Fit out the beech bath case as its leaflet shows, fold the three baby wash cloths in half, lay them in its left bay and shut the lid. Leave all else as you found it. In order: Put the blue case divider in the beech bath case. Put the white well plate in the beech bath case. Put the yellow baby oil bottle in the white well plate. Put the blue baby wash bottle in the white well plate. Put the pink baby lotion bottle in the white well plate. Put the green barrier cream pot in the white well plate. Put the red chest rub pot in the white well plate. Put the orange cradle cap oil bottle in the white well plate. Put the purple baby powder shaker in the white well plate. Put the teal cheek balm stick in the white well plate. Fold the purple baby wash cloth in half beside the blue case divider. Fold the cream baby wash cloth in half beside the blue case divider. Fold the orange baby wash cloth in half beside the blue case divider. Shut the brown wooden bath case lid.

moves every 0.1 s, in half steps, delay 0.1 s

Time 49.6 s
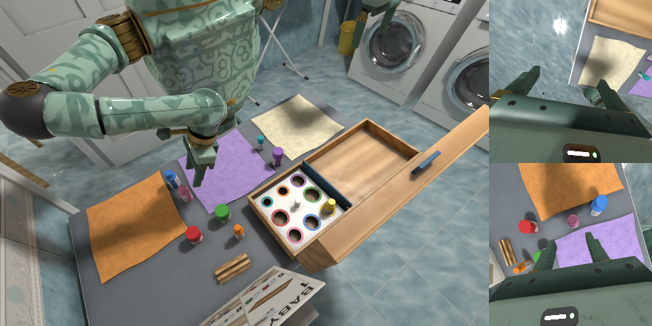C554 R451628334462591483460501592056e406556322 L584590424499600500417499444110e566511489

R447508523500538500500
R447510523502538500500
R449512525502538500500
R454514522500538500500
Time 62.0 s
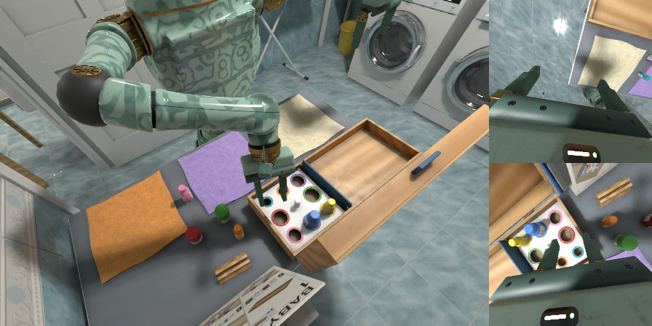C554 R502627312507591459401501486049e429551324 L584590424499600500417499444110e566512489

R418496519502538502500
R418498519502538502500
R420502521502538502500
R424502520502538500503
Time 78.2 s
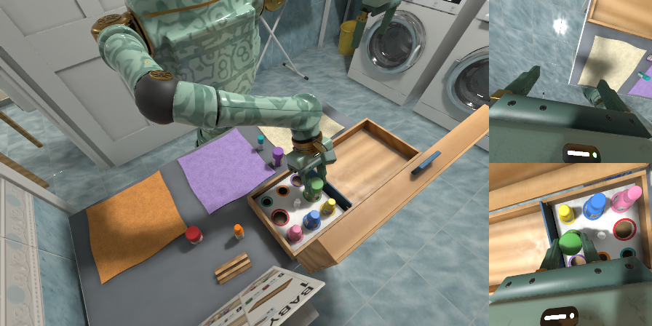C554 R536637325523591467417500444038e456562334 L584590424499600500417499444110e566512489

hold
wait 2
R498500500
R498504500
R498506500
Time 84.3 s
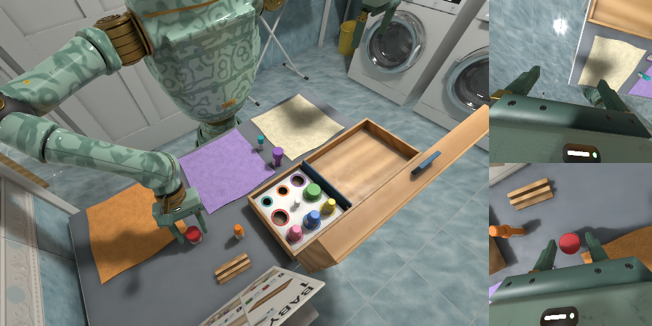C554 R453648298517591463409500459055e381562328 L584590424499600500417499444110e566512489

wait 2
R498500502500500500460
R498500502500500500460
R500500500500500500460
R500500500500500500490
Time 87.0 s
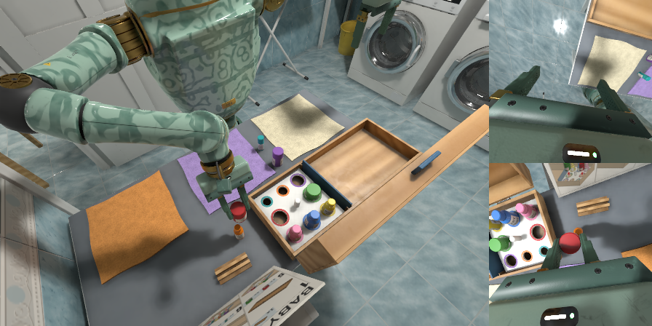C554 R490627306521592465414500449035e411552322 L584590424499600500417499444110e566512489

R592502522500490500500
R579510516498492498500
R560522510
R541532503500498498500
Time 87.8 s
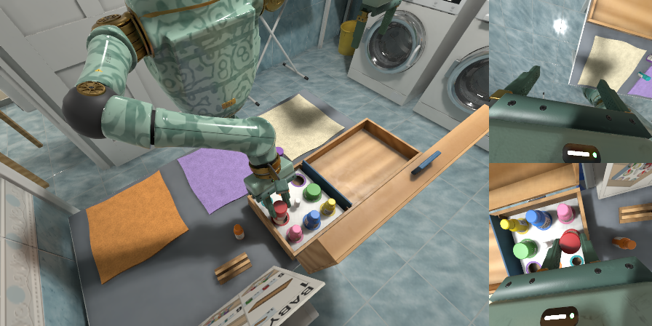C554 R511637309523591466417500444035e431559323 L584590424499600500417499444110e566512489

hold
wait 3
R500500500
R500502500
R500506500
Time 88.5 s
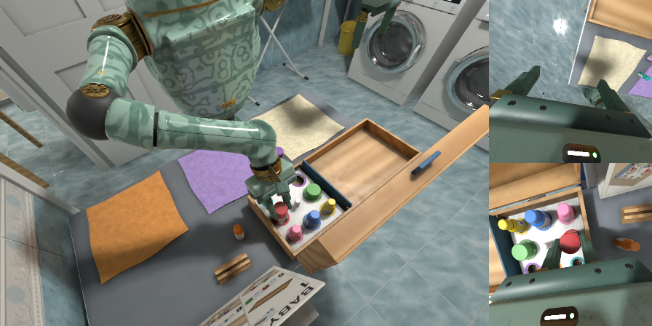C554 R511638309523591466417500444035e431560323 L584590424499600500417499444110e566512489

R498508500
R498510502
R500510502
R500510500
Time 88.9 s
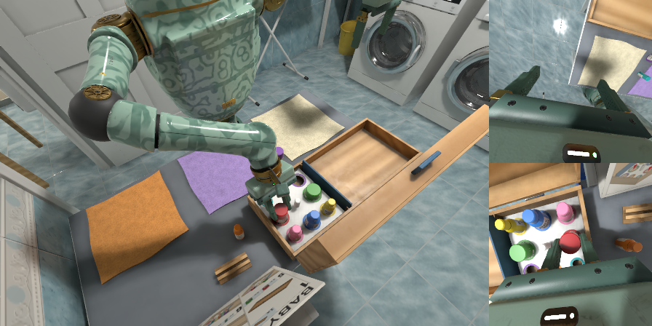C554 R511639309523591466417500444035e432561323 L584590424499600500417499444110e566512489

R500510500
R498510500
R498508500
R498508500
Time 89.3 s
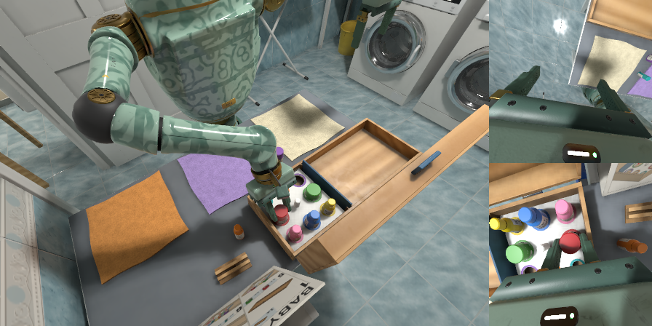C554 R511642309523591466417500444035e432563323 L584590424499600500417499444110e566512489

R500510500
R500510502
R500510502
R498510502
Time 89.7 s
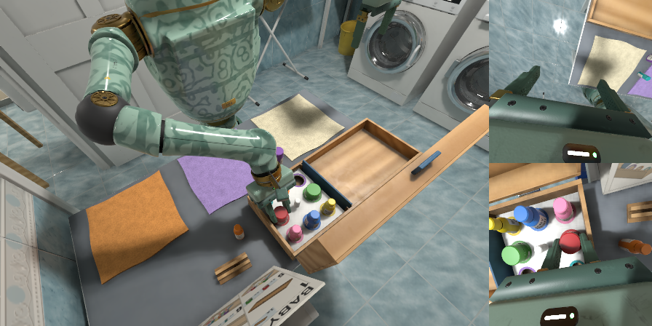C554 R511644309523591466417500444035e433564324 L584590424499600500417499444110e566512489

R498510500
R500506500
R500502500
hold
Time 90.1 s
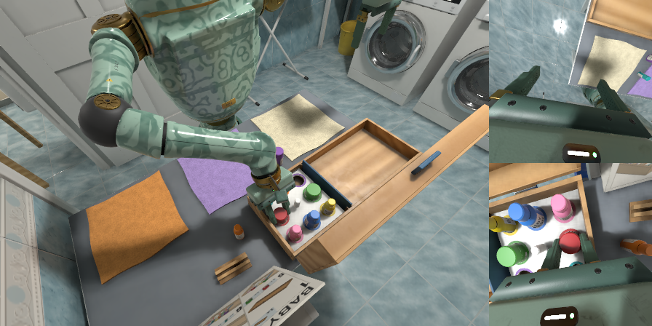C554 R511646309523591466417500444035e433565324 L584590424499600500417499444110e566512489

hold
R498500500500500500510
R500500502500500500506
R500500500
hold
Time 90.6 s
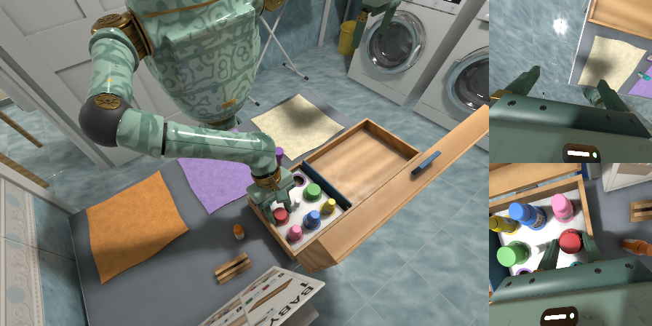C554 R512646309523591466417500444041e433565324 L584590424499600500417499444110e566512489

hold
hold
R499486504
R497470504
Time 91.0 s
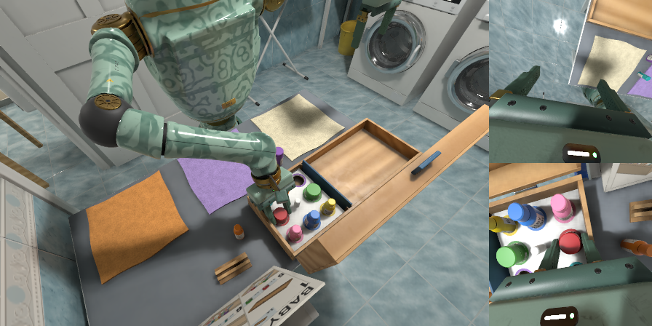C554 R511646309523591466417500444041e433565324 L584590424499600500417499444110e566512489

R493452507
R487442506
R467444498500502500500
R444456489500504502503
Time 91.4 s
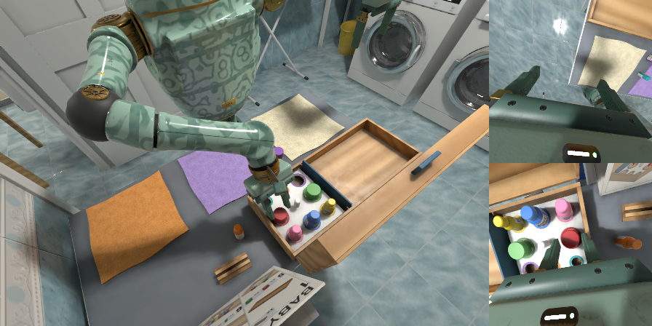C554 R510637310523591466417500444041e430559323 L584590424499600500417499444110e566512489

R420474478500506502500
R407490470500508500504
R407508466500510500500
R415520467500510500500
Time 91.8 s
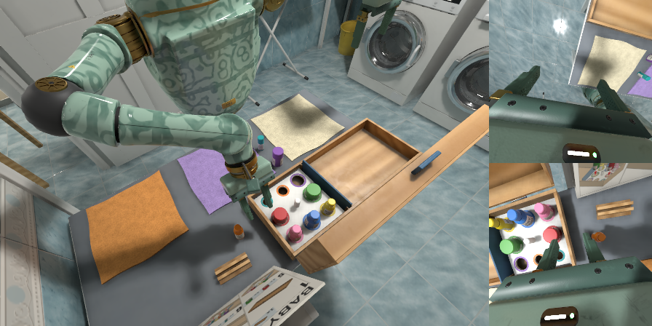C554 R493631305522591465414500448046e411555321 L584590424499600500417499444110e566512489

R442534475
R472546486500502502497
R492552489
R501552492
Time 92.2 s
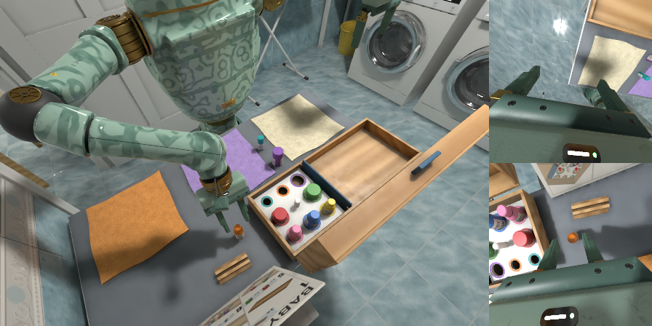C554 R483638301520591464413500451043e406558321 L584590424499600500417499444110e566512489

R503542496
R502530498
R502514498
hold
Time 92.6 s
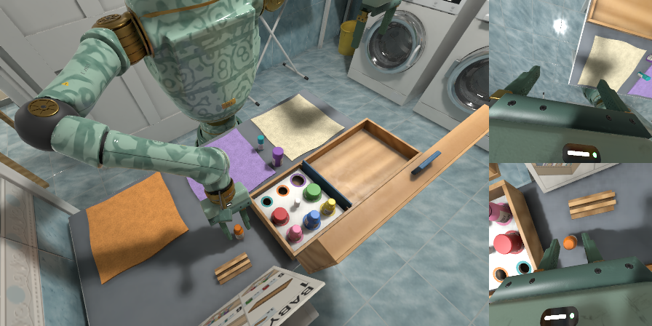C554 R483647299519591464413499451043e408563321 L584590424499600500417499444110e566512489

hold
hold
hold
R498500500500500500460
R498500500500500500460
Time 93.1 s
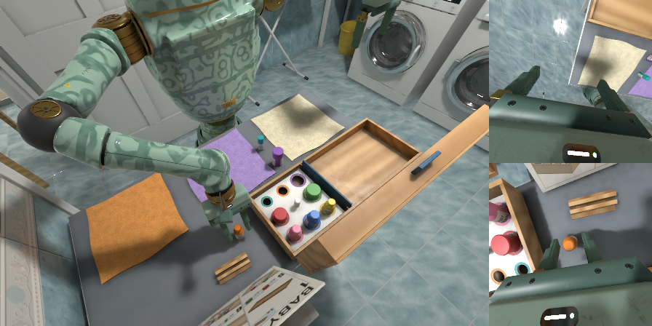C554 R483648299519591464413499451040e408563321 L584590424499600500417499444110e566512489

R500498502500500500460
hold
R500498500
hold
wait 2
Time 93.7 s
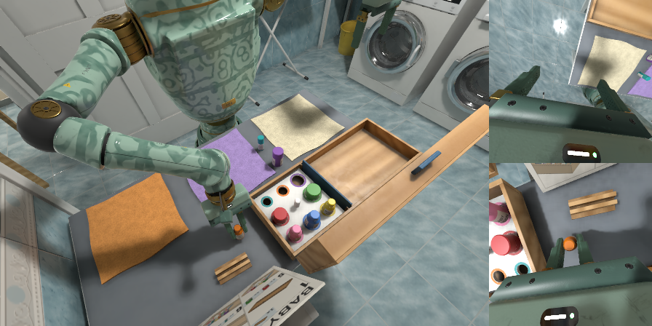C554 R483648299519591464413499451024e408563321 L584590424499600500417499444110e566512489

R500486500
R500472500
R502454500
R502442502
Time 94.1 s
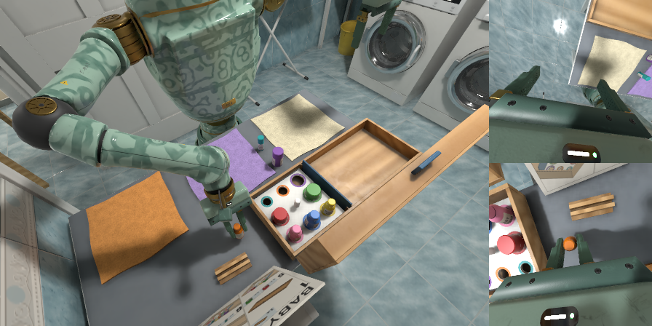C554 R483643299520591464413500451024e407561321 L584590424499600500417499444110e566512489

R509438507
R516444516
R537458535500498500500
R555472553500494500500
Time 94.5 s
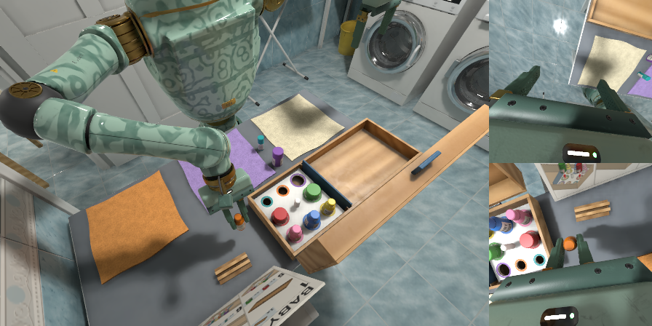C554 R486632301519591464413500451024e407555322 L584590424499600500417499444110e566512489

R565486566500494500500
R568494570500494500500
R568498570500494500500
R565498568502494498500
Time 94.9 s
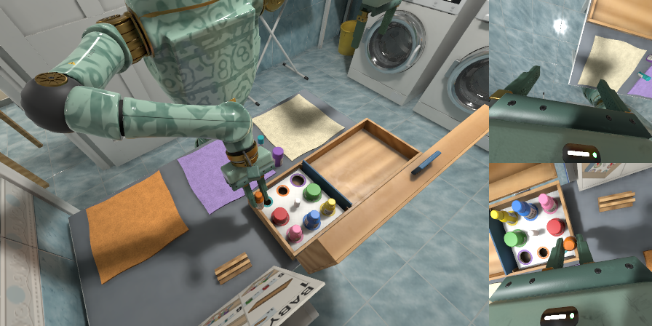C554 R500629314521591465415499448024e419553322 L584590424499600500417499444110e566512489

R561504563502494498500
R556512555
R541524539500498500500
R525532525500498500500
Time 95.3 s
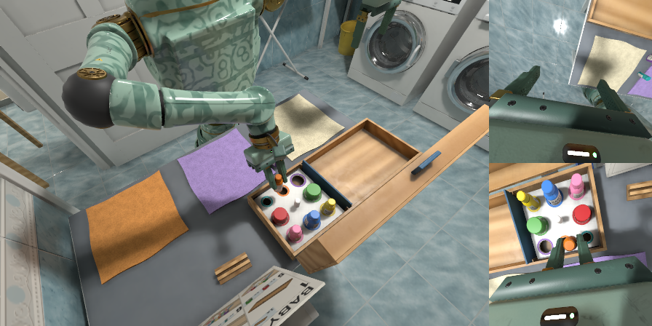C554 R513632327522591466416500445024e437555325 L584590424499600500417499444110e566512489

R514530512
R509522507
hold
R500502502
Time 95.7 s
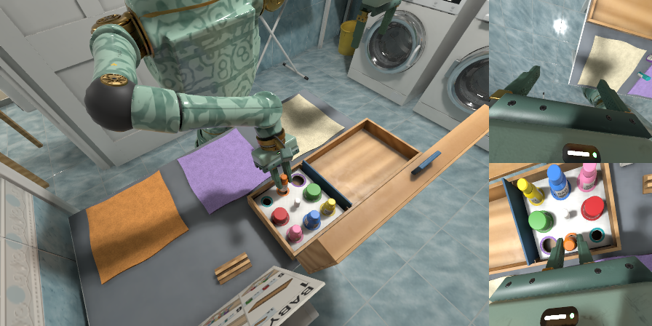C554 R515637329522591466417500444024e440558326 L584590424499600500417499444110e566512489

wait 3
R500500500
R500504500
R498506500
R498506500
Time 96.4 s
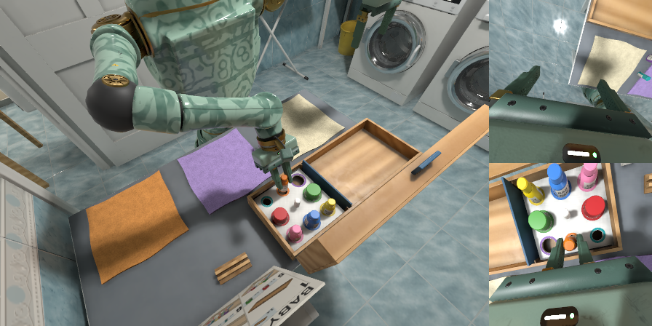C554 R515638329522591466417500444024e440558326 L584590424499600500417499444110e566512489

R498506500
R498508502
R500510502
R500510500
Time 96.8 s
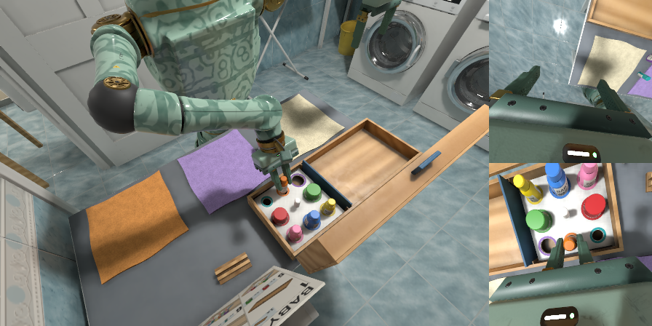C554 R515640329523591466417500444024e440560326 L584590424499600500417499444110e566512489

R500510500
R498508500
R498508500
R498510500
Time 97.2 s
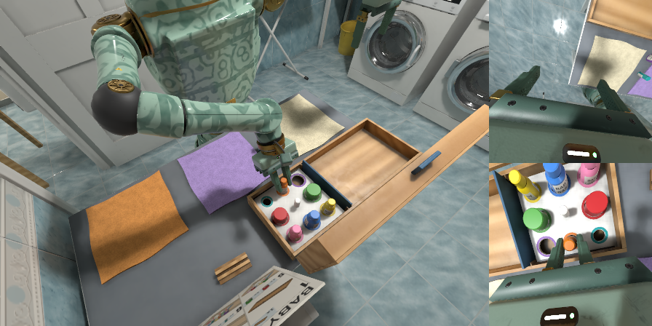C554 R515642329523591466417500444024e440561326 L584590424499600500417499444110e566512489

R500510500
R500510500
R500508500
R500508502
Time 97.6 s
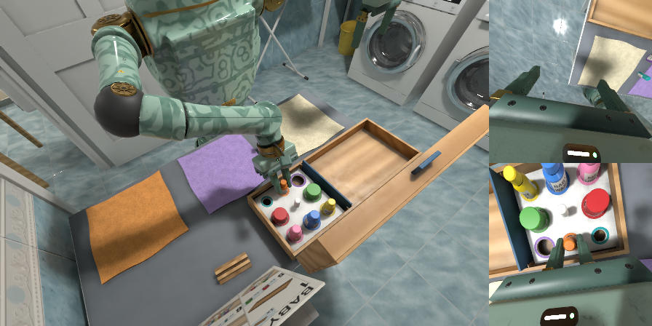C554 R515644329522591466417500444024e441562326 L584590424499600500417499444110e566512489

R500510502
R498510500
R498508500
R500498500
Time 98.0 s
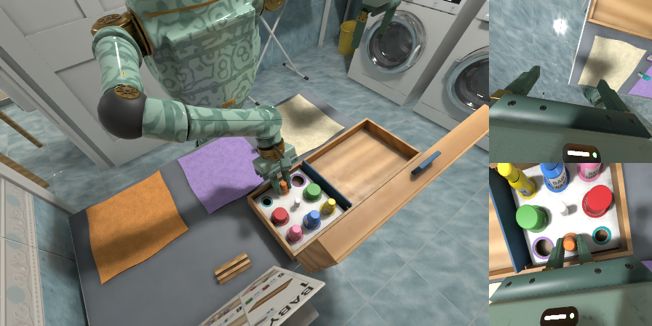C554 R515646329523591466417500444024e441563326 L584590424499600500417499444110e566512489

hold
hold
hold
hold
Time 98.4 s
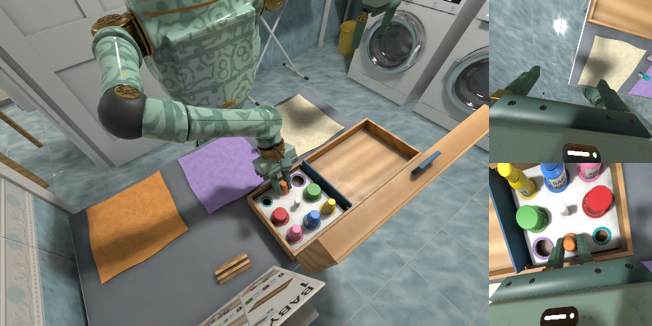C554 R515646329522591466417500444024e441563326 L584590424499600500417499444110e566512489

hold
R498500500500500500510
R498500500500500500509
hold
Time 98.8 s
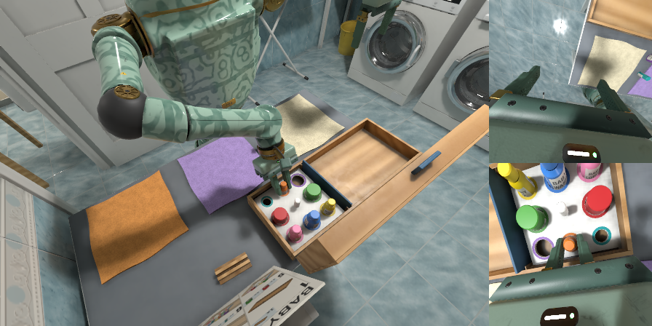C554 R515646329523591466417500444033e441563326 L584590424499600500417499444110e566512489

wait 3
R499486504
R499470506
R497452510
R494442515500500500506
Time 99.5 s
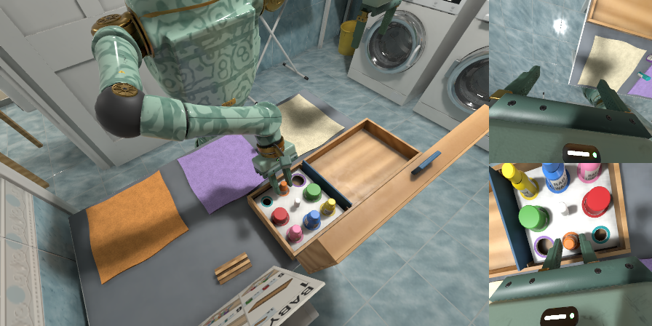C554 R515642330523591466417500444033e440560326 L584590424499600500417499444110e566512489

R493444537502500502500
R494456559504500503508
R495474583507500505500
R495490598509500507509
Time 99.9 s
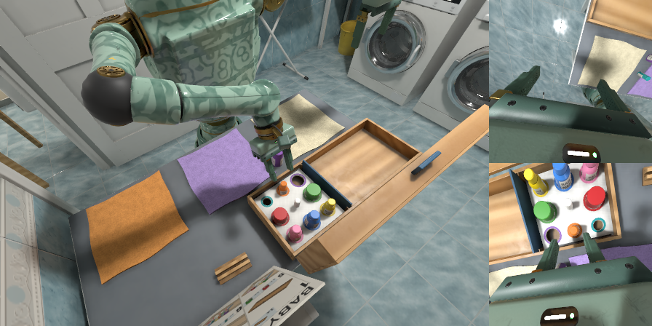C554 R514631339522592468417500444047e442553328 L584590424499600500417499444110e566512489

R495506600509500507500
R496518591509498507500
R496534563
R500546532502500502497
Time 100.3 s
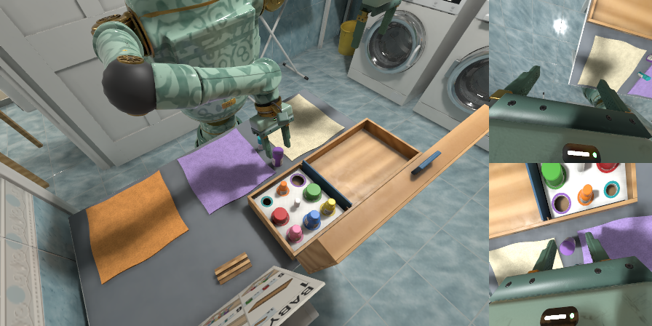C554 R513633358517595474417500444056e451555332 L584590424499600500417499444110e566512489

R501552508
R504552497502500500497
R501544496
R502530498500500498500
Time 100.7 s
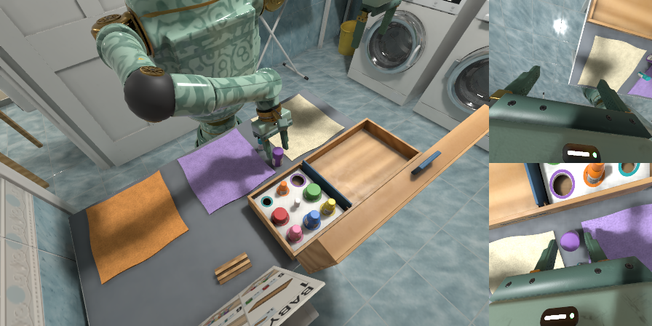C554 R514644360517595475417500444052e453562333 L584590424499600500417499444110e566512489

R500514500
R500504500
hold
hold
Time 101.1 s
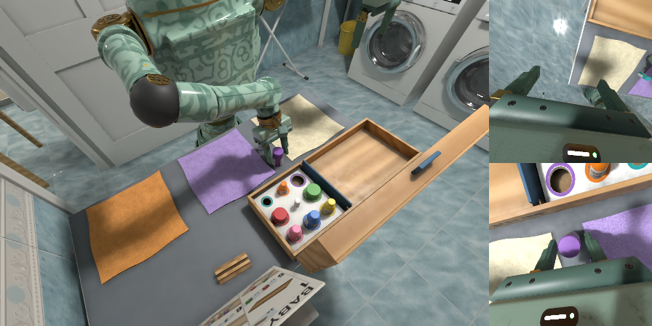C554 R514647360517595474417500444052e454563333 L584590424499600500417499444110e566512489

hold
R498500500500500500460
R498500500500500500460
R500500500500500500460
R500498500500500500490
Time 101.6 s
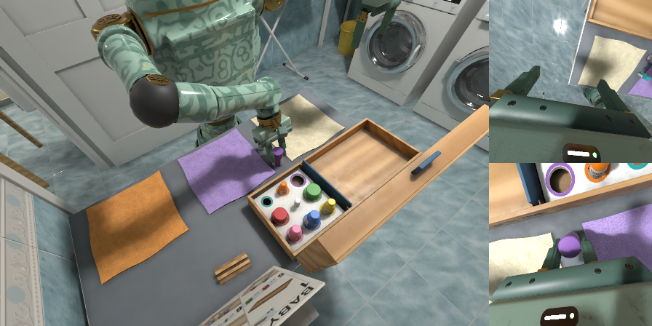C554 R514647360517595474417500444034e453563333 L584590424499600500417499444110e566512489

R500498500500500500490
R500500500500500500490
Re498508498
hold
R498498500
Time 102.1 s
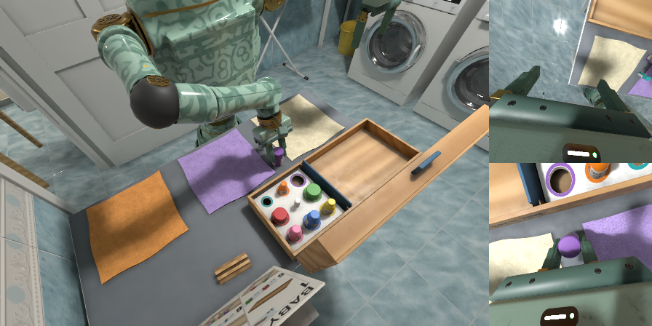C554 R514647360517595474417500444034e453564333 L584590424499600500417499444110e566512489

hold
hold
hold
R500486500
R502470500
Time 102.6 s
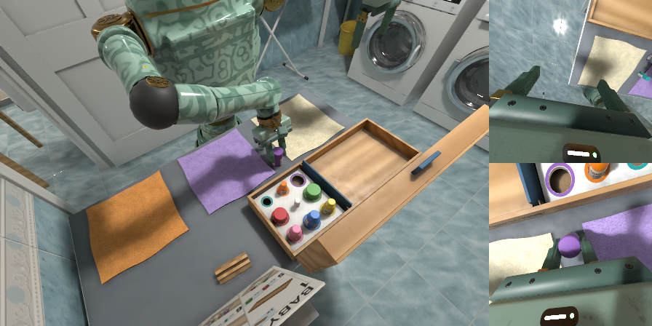C554 R514646360517595474417500444034e453563332 L584590424499600500417499444110e566512489

R502452500
R504442499
R507438491
R513442478
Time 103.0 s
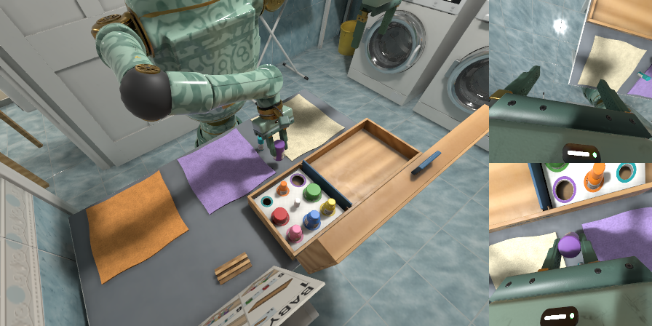C554 R515637359517595474417500444034e452558332 L584590424499600500417499444110e566512489

R528458452
R541476430
R546494419
R544506422
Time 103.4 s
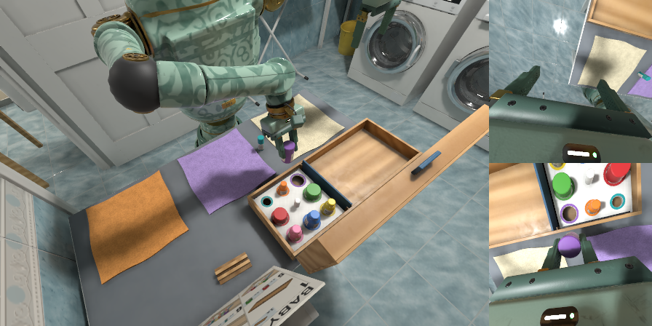C554 R522630346517595475417500444034e450553332 L584590424499600500417499444110e566512489

R531520443
R518530469
R508532487
R503526496
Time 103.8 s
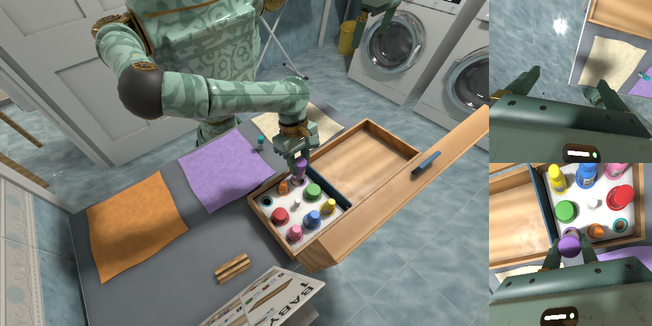C554 R527635338517595475417500444034e452558332 L584590424499600500417499444110e566512489

hold
R498504500
hold
hold
hold
